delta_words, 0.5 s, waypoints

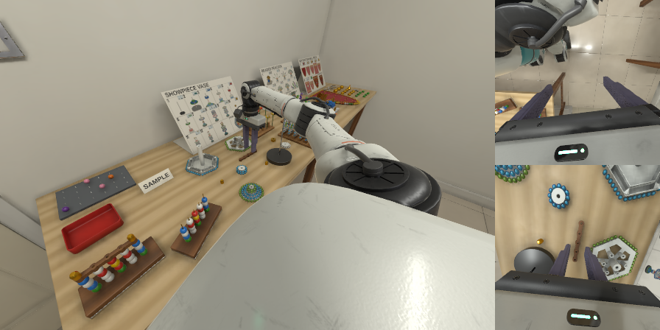R 11 444 671, -1 100 0, -72 0 69, 36. L -251 198 -269, 0 100 0, -50 0 -87, 128. Base. Head -60 39. Camera 488, 0 63 77, 100 0 0

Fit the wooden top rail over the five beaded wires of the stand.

R right 2 down 28 cw 1 L right 0 B500500500
